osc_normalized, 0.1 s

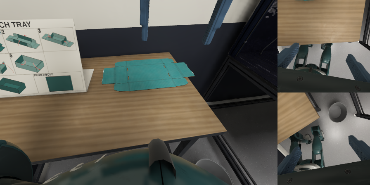R 293 -295 1063, 0 3 -100, -2 -100 -3, 110. L 351 -26 1099, 0 0 -100, 0 -100 0, 110. Base. Head 8 46. Camera 109 12 1177, 69 10 -72, 14 -99 0

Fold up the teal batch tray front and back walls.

[0.008, 0.013, 0.001, 0.081, -0.003, -0.059, -1.00, 0.000, 0.000, 0.000, 0.000, 0.000, 0.000, -1.00, 0.000, 0.000, 0.000, 0.000, 0.000]
